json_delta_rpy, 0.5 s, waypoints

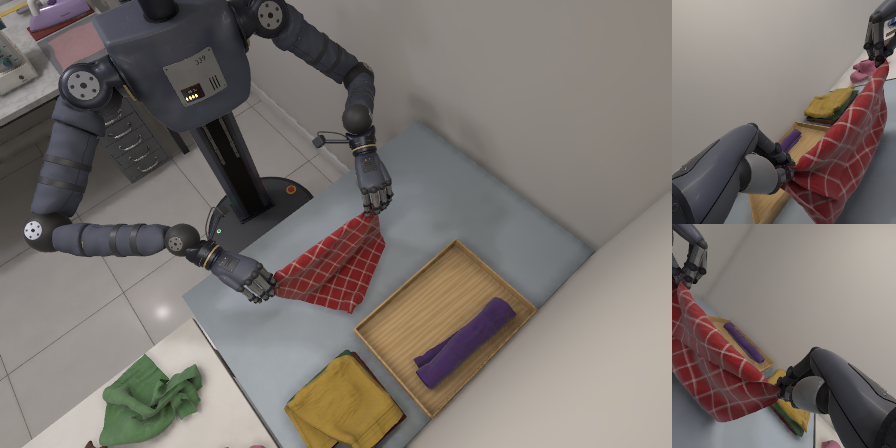R 609 -107 977, 46 27 -84, 73 43 54, 0, tips 13 51 123, 23 53 126, 1 52 127, -13 47 122, -27 49 109. L 581 192 989, 39 -14 -91, -85 32 -41, 0, tips 15 -44 124, 23 -53 127, 4 -50 126, -13 -46 122, -28 -49 109. Base. Camera 987 -93 1835, -44 20 -88, 54 84 -8

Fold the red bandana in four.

{"right": {"position": {"x": -64.3, "y": -4.8, "z": -41.1}, "rotation": {"roll": -1.9, "pitch": 3.5, "yaw": 1.0}, "thumb": {"thumb_x": 6.7, "thumb_y": 32.2, "thumb_z": -19.3}, "index": {"index_x": -4.5, "index_y": -24.9, "index_z": -12.2}, "middle": {"middle_x": 4.5, "middle_y": -14.0, "middle_z": -7.7}, "little": {"little_x": 0.1, "little_y": 0.1, "little_z": 0.0}}, "left": {"position": {"x": -67.9, "y": -5.4, "z": -45.5}, "rotation": {"roll": 1.7, "pitch": 5.4, "yaw": -0.9}, "thumb": {"thumb_x": 5.1, "thumb_y": -34.8, "thumb_z": -20.4}, "index": {"index_x": -4.2, "index_y": 23.9, "index_z": -11.6}, "middle": {"middle_x": 1.8, "middle_y": 11.5, "middle_z": -6.3}, "ring": {"ring_x": 0.0, "ring_y": -0.7, "ring_z": 0.0}, "little": {"little_x": -0.1, "little_y": -0.2, "little_z": 0.0}}}
